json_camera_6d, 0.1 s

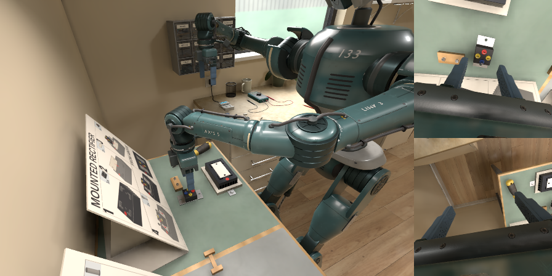R 2 -254 865, 5 84 54, 39 48 -79, 110. L -59 129 634, 5 84 54, 33 49 -80, 54. Base. Camera 528, -5 -84 -54
{"right": {"position": [0.002, -0.254, 0.865], "rotation": [0.920, -0.246, 0.306, 0.390, 0.479, -0.787], "gripper": 0.110}, "left": {"position": [-0.059, 0.129, 0.634], "rotation": [0.942, -0.220, 0.255, 0.333, 0.493, -0.804], "gripper": 0.054}, "base": [0.000, 0.000, 0.000]}

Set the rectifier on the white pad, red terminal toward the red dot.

{"right": {"position": [0.002, -0.254, 0.865], "rotation": [0.920, -0.246, 0.306, 0.390, 0.479, -0.787], "gripper": 0.110}, "left": {"position": [-0.060, 0.138, 0.638], "rotation": [0.936, -0.225, 0.272, 0.349, 0.483, -0.803], "gripper": 0.054}, "base": [0.000, 0.000, 0.000]}
